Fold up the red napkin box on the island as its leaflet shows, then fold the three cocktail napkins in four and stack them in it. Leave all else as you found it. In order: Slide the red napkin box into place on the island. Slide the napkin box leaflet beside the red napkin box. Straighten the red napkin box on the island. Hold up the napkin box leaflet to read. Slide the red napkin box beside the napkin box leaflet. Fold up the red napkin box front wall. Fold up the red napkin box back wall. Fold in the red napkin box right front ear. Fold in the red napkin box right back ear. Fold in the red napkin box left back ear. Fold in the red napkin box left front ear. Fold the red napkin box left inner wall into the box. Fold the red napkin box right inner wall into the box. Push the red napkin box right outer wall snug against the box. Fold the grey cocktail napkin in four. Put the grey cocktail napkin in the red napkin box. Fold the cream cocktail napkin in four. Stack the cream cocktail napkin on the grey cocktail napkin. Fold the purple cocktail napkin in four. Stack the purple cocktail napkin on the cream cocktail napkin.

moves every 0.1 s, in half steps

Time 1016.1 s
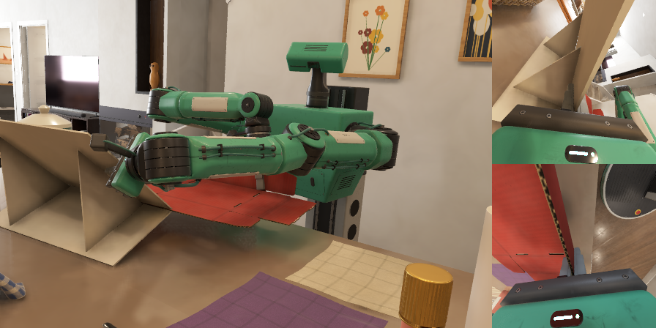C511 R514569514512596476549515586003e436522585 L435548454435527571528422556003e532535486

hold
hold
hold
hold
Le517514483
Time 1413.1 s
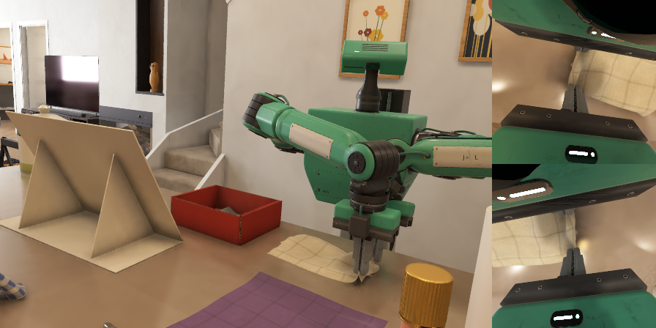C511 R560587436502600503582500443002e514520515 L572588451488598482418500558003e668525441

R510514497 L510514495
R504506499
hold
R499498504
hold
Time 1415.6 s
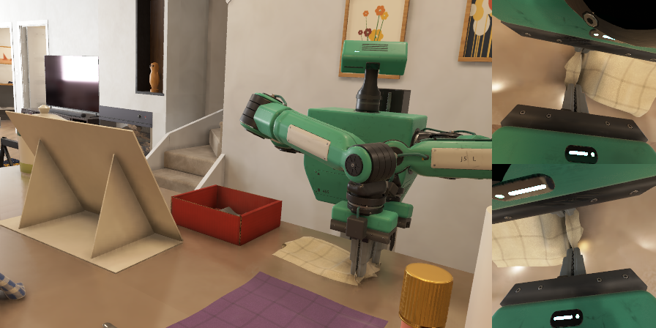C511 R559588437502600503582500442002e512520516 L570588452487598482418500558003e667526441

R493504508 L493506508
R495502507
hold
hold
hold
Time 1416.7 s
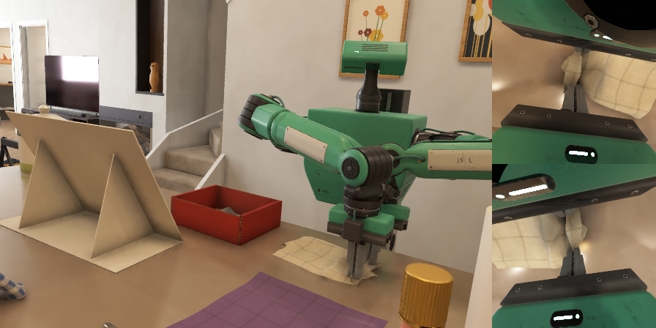C511 R558589437502600504582500442002e511520516 L569590452487598482418500558003e666526441

R499502502
R499502502 L499502502
R499502502
R499502504
R501502503500500500507 L501502503500500500510
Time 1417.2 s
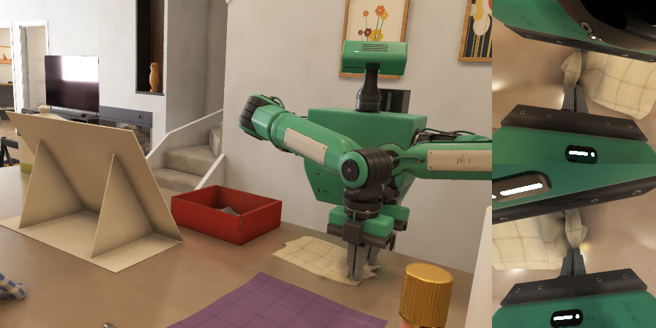C511 R558590437502600503582500442002e511521516 L569590452487597482418500558003e666526441

R502500501 L502502501500500500506
R504500499500500500506 L504502499503500499508
R504502499 L505498498
R504498499500500500505 L504496499500500500510
R506498500 L504496499
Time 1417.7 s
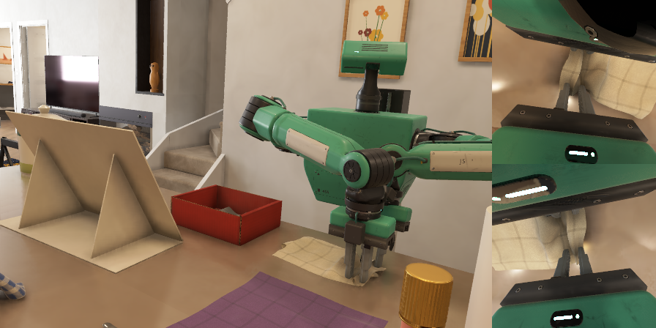C511 R559590437502600504581500442018e512521515 L570590452487598483418499558018e667526441

R507500498500500500505 L504496499500500500505
R504500499 L504498499
R504500499500500500505 L504500499498500499505
R504502499 L503502499
R504502499500500500504 L503502497500500500504
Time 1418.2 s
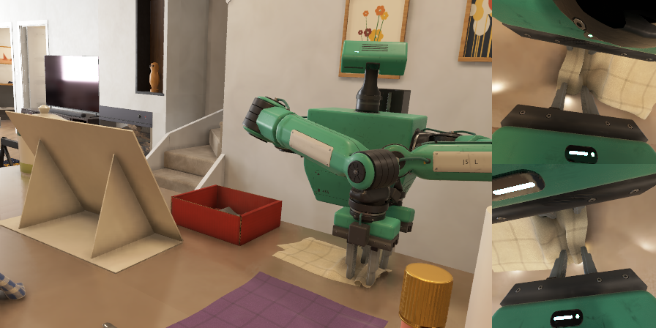C511 R560590436502600504581501442028e514522514 L571590451487598482418500558028e668527441

R504502501 L503504497
R504502501 L504504499
hold
L502504501
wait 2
R502494501 L501498503
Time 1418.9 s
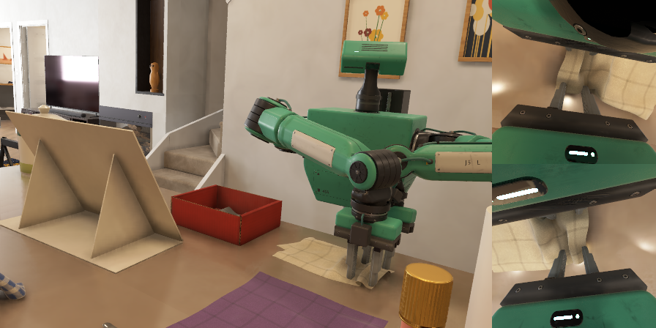C511 R561590435502600504581501442032e515522514 L572590450487598482418500558032e669527441

R502484501 L503488503
R499474502 L504476506
R499466504 L503468510
R499462504 L502464511
R499464504 L505464510
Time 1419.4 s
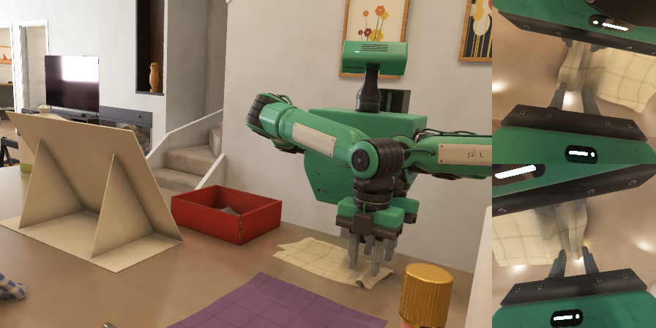C511 R561584435502600504581501442032e516519515 L573584451487598483418499558032e670525442

R499476502 L502476505
hold
hold
hold
hold
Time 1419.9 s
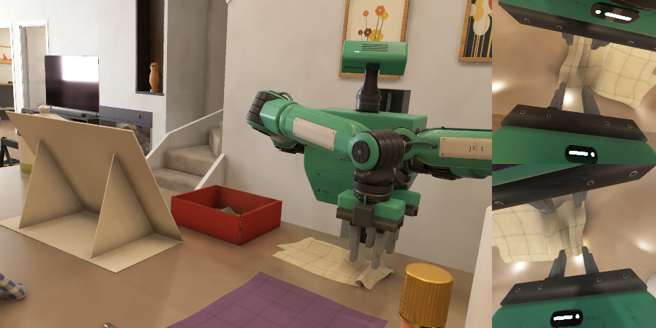C511 R561581435502600504581501442032e516518515 L573581451487598483418499558032e671524442

L501498504
R494496504498500499497 L501498504500500500497
R488494504498500499497
R482494504
R479494505
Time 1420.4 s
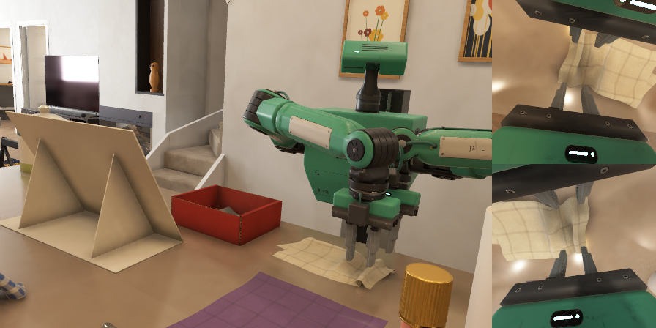C511 R558580435502600503582500442029e514517516 L573581452487598483418499558029e671524442

R476492506
R478492509
R477492511
R474494512
R474494514500492500500 L499496502498508499500
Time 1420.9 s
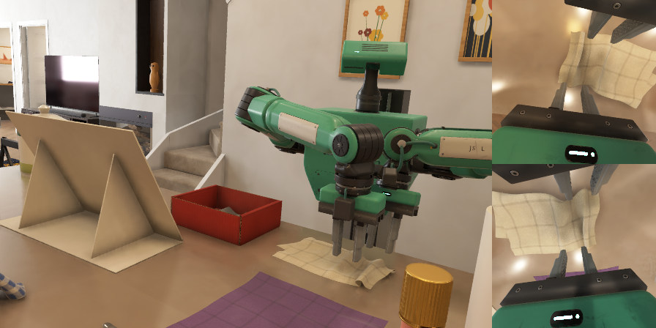C511 R552579437502600503582500443029e509516518 L573581452487598483419499558029e671524442

R473494516500478500500 L501492503499522497500
R472494518500468500500 L502490501499532496500e506496502
R474494520500464500500 L498492493500534494500
R474496520498464499500 L495496490500534494500
R473498522498466499500 L494498487502534494500
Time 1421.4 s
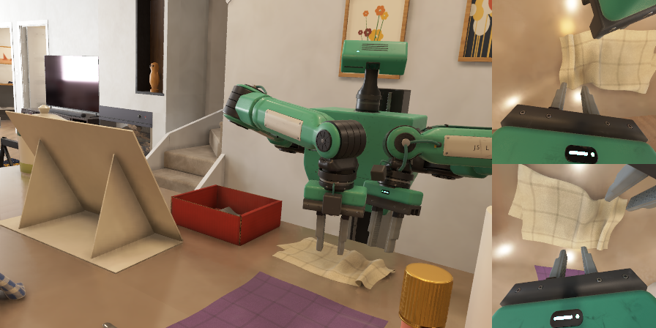C511 R545578441502600503595499469029e501515521 L573580450487598487439503579029e672524443

R475498523498466499500 L492498487502534494500
R474498525500464500500 L493498485500536494500
R476498525500464500500 L493500485500536494500
R476500525498466499500 L491500484499534496500
R476500525498466499500 L491500484499534496500e486498497
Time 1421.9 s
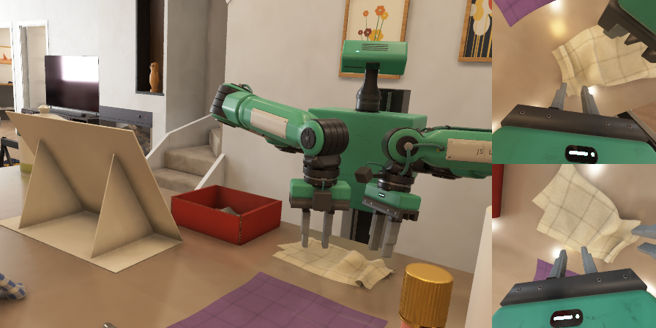C511 R538578447501600502600499502029e492515526 L571581445488599492468504595029e670525442

R477500528498464499500 L490500486500534494500
R479500529500464500500 L489500483500534494500
R478502526500466500500 L489504483500534494500
R480504525500466500500 L491502484499534496500
R480504525498466499500 L491502484499536496500
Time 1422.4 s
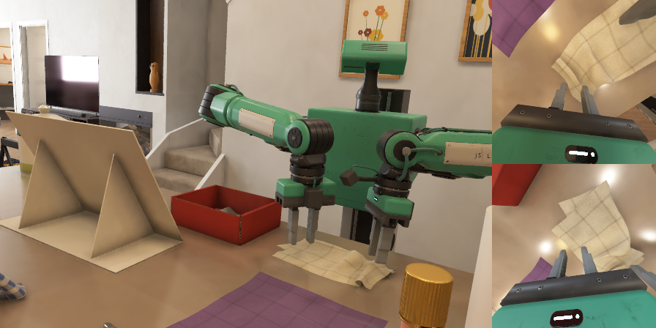C511 R533579453500600502594499534029e484516531 L569582440492600496500504600029e666525441

R482504526498466499500 L490502486499536496500
R482504526498464499500 L490502488500534494500
R483506524500464500500 L490500486500534494500e476498496
R484506522500466500500 L490502486500534494500e478498496
R486506521498466499500 L491502488499534496500e478502496
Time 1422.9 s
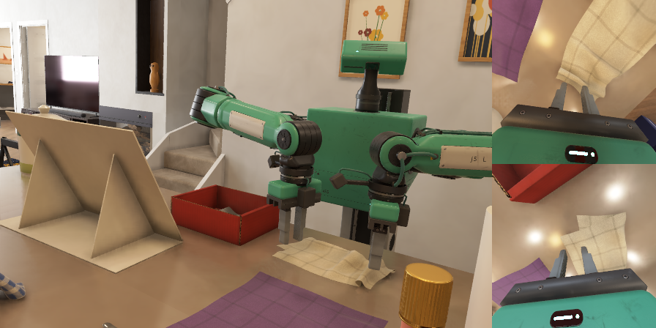C511 R528581459501600501578499562029e478518536 L566583435496600499532503595029e662526440

R488506521498466499500 L491502490499534496500e478502496
R489506519498466499500 L491500490499534496500
R490508517500464500500 L493500491500534494500
R493506513500472500500 L496500494499526496500
R495500507 L498500499501514498500
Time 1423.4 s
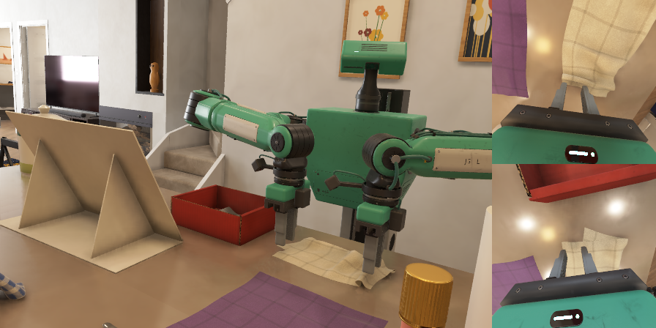C511 R526583462501600500557499582029e473520539 L564583432500600500557500582029e657526439

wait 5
L499496504
hold
hold
L499498502
hold
R499500504
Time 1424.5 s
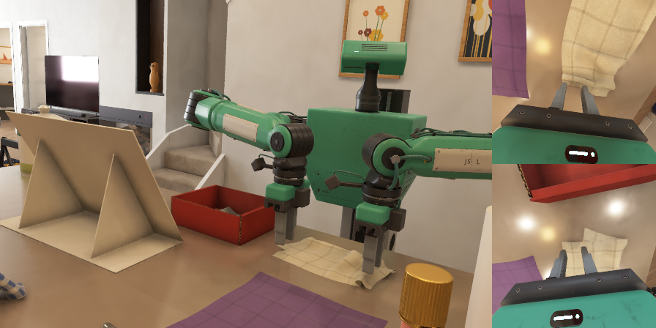C511 R526583462501600500558499582029e473520539 L564583433500600500558500582029e657526439

R499504504 L499502502
R499508504499500502500 L499508502
R499512504e504502495 L500514500
R499516504e501504498 L500516500
R497518503 L500516500
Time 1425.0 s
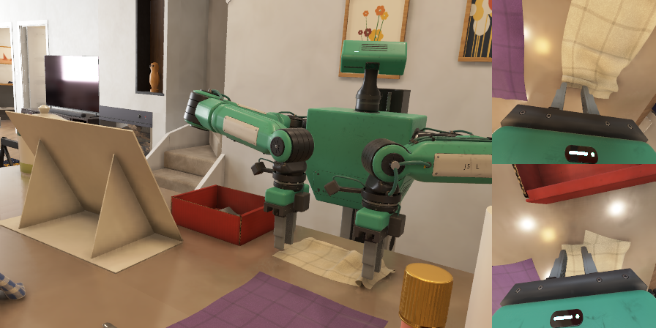C511 R525586463500600500558500582029e473520539 L564586432500600500558500582029e657528439

R497518503 L499516502
R499516504 L499514502
R499512504 L501512503
hold
hold
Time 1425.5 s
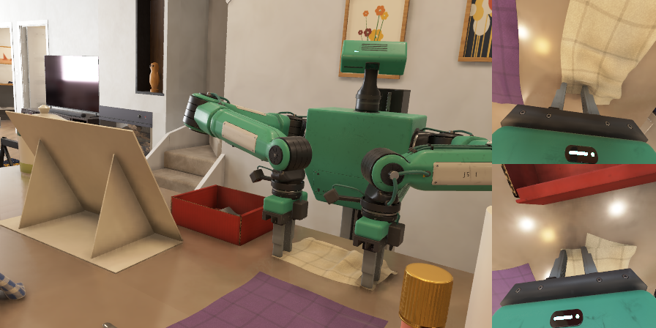C511 R525590463500600500558500582029e472522539 L564590432500600500558500582029e657529439

R501498503
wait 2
R499498502
R499500502 L499500502
R499504502 L499504502
R499506502 L499508502
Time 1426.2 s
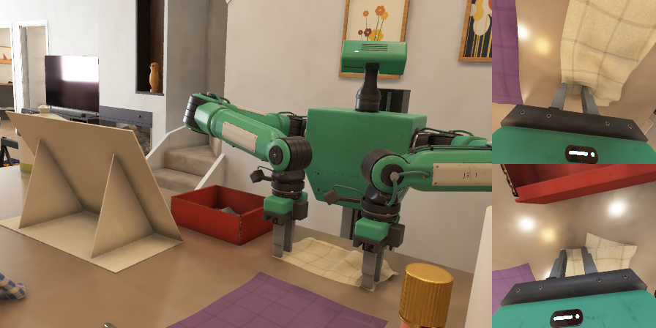C511 R525590463500600500558500582029e473522539 L564590432500600500558500582029e657530439

R499508502 L499508502
L499510502
R499510502
R499508502
L499508502498498499500
R501508503499500502497 L499508504498498499496
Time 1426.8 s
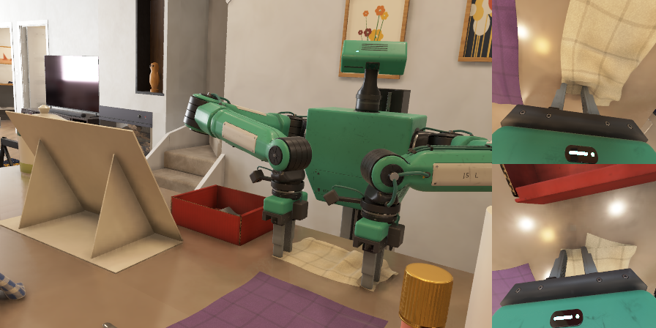C511 R525590463500600500558500582028e473523539 L564590432500600500557500582029e657530439

R501508504 L501508504
R501508504499500502495 L502508505500500500493
R502508507 L502508505
R502508507499500502497 L502508505497500501497
R502506507 L504508506
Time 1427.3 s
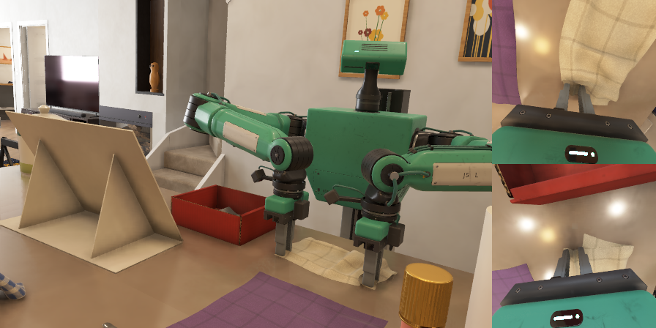C511 R526590464500600500558500582018e473522539 L565590433500600500557500582018e657530439

R502508507500500500496 L504508506498500499495
R502508507 L504508508
R502506507500500500497 L502506505500500500497
R504508508 L504508508
R504508508499498502497 L504508508500500500497
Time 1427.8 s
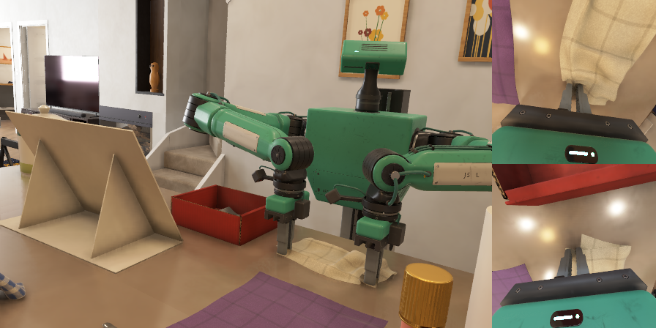C511 R527590465500600500558500582005e472522539 L565590434500600500557500582004e658530439

hold
R502508505500500500495 L502508505498500499495
R502508507 L504508506
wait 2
L502508505
L502508505501500498500
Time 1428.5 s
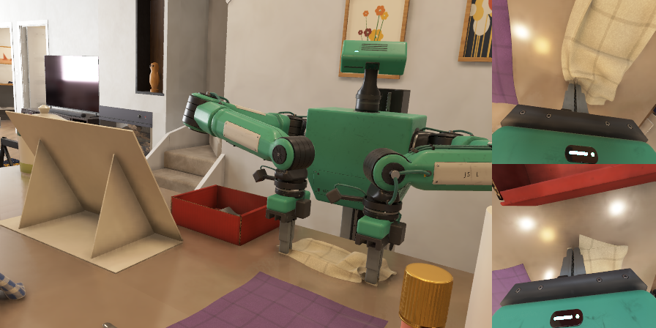C511 R527590465500600499557500582002e472522539 L566590435499600499557501582002e659530439

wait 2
R501502504 L503502503
R500496506502500501500 L505496504503500499500
R500488506 L507488505
R499480508 L507480505
R499474508 L504474506
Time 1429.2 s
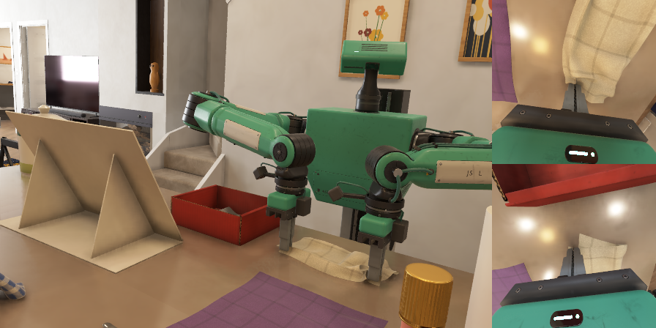C511 R527588466500600500557500582002e472521540 L567589435500600501557499582002e660529439

R499474508 L504474506
R497472508 L505472504
R497468508 L506470502
R498466506 L506466502
R497466508 L503464503
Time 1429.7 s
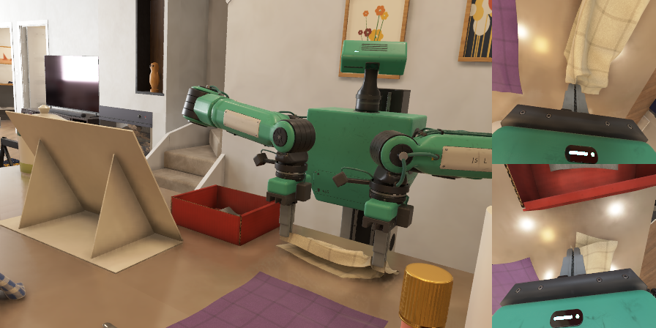C511 R526580467500600500557500582002e471517542 L569581435500600501557500582002e661527440

R496464505 L503464503
R496462505 L504462501e497480503
R497460503 L502460501
R497460503 L502458501
R496458501 L500458500
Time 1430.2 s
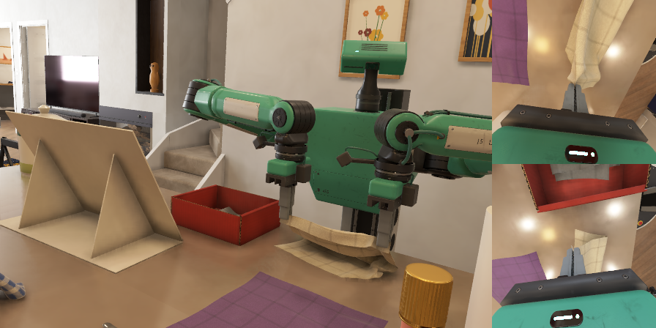C511 R526571468500600500557500582002e472513543 L569571435500600501557499582002e662522441

R496458501 L498458499
R496458501 L498458499499502497500
R494456500 L497456497
R492456497 L497456497
R493458495 L496456494
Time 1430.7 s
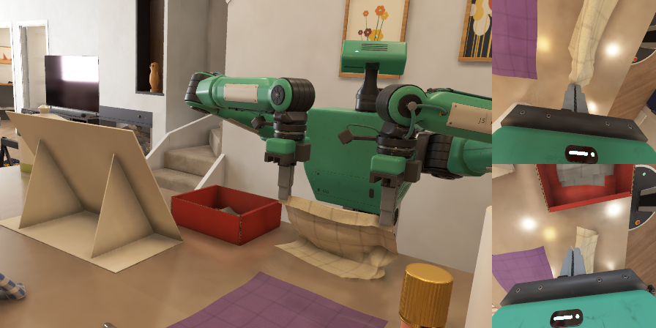C511 R524559467500600500557500582002e473508544 L569560433501600500558499581002e660518441

R493458495 L496458494e488478504
R491458495 L494458494
R491460495 L492460493
R490462492e514482496 L492460493
R490462492 L493462491
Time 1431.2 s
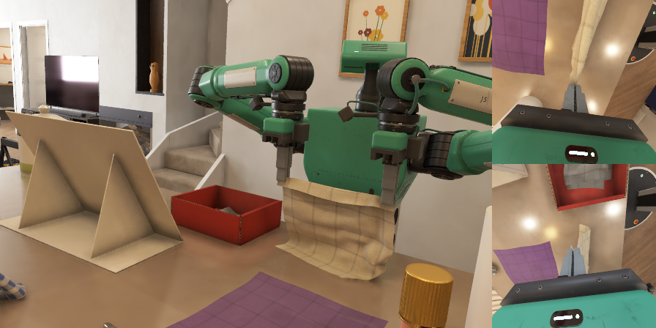C511 R522549464500600500557500582002e476504544 L567549431501600501558499581002e657513442

R492462493 L493462491
R492466493 L491464490
R490468492 L491468490
R490468492 L490470492
R490470492 L492472493
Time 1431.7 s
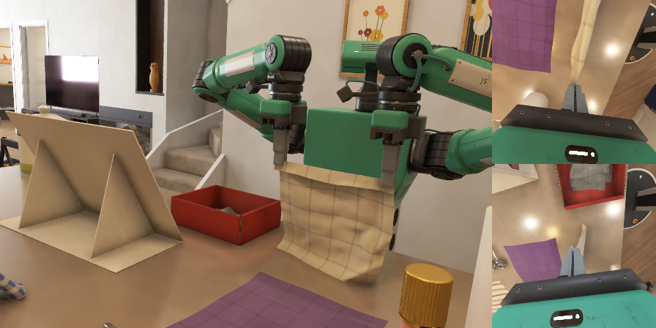C511 R520540461500600500557500582002e479500543 L565541427501600501558499581002e653510443

R491474495 L494472494
R493478495 L494474494e486486504
R493478495 L493478495e487480506
R493480495 L493480495e491482507
R494484498 L495484496e489482507
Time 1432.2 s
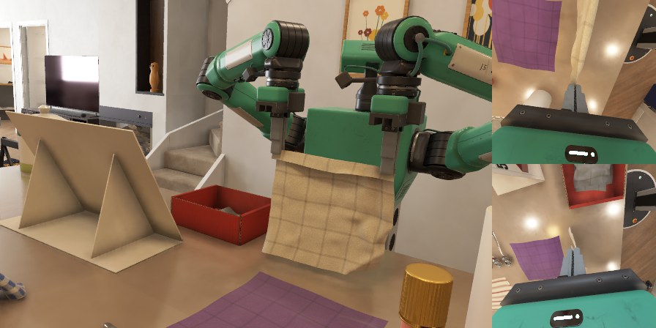C511 R518534459500600500557500582002e481498542 L563535425501600501558499581002e650505444

R496486499 L494486498e491484507
L497492501e492490504
L499494502
hold
hold
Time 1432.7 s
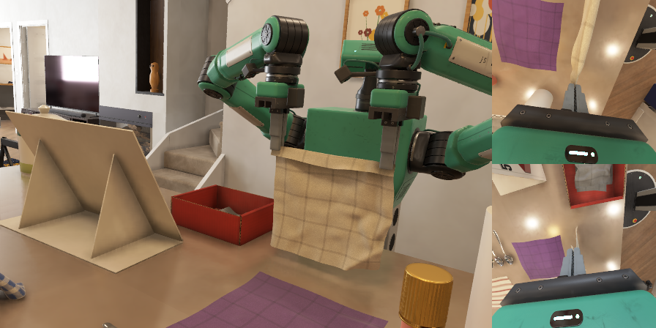C511 R517533458500600500557500582002e482497542 L563533424501600500558499581002e649503445

hold
R499498504
hold
hold
hold
